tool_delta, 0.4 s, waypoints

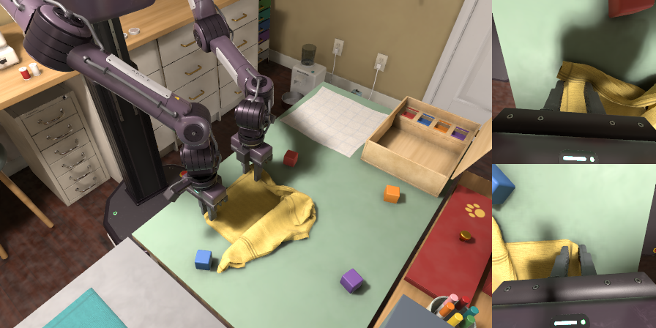R -103 744 546, 2 100 -2, -74 3 67, 17. L 11 743 685, 1 100 -1, 74 -2 -67, 33. Base. Camera 759, -1 72 70, 100 1 0

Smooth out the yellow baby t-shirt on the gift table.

R500500501500500500488 L528502500500500500500 B500500500
